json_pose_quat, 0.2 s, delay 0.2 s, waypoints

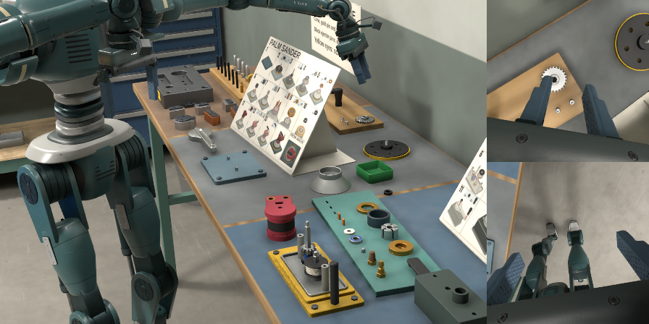R 392 -139 327, 0 0 -100, 0 -100 0, 110. L 414 704 158, 33 9 -94, 25 -97 -1, 37. Base. Camera 1610 -1138 832, -62 68 -39, 75 66 -6
{"right": {"position": [0.392, -0.139, 0.327], "rotation": [0.000, -1.000, 0.000, 0.000], "gripper": 0.110}, "left": {"position": [0.414, 0.704, 0.158], "rotation": [0.025, -0.977, -0.125, -0.171], "gripper": 0.037}, "base": [0.000, 0.000, 0.000]}

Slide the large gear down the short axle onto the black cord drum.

{"right": {"position": [0.392, -0.140, 0.326], "rotation": [0.001, -1.000, 0.000, 0.000]}, "left": {"position": [0.415, 0.704, 0.158]}, "base": [-0.027, 0.030, -0.044]}
